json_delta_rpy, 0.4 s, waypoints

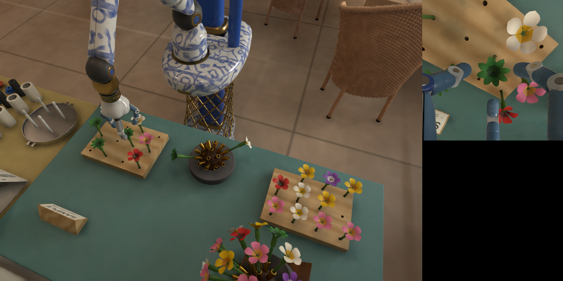R 489 -73 143, 1 -1 -100, -5 100 -1, 62, tips 0 -39 146, 34 19 147, -33 20 147. Base. Camera 931 430 867, -55 -22 -81, -35 94 -1

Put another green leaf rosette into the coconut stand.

{"arm": {"position": {"x": 0.9, "y": -0.4, "z": -34.8}, "grip": 0.39, "thumb": {"thumb_x": 0.0, "thumb_y": 5.0, "thumb_z": 0.0}, "index": {"index_x": -4.5, "index_y": -2.5, "index_z": 0.0}, "middle": {"middle_x": 4.5, "middle_y": -3.0, "middle_z": 0.0}}}
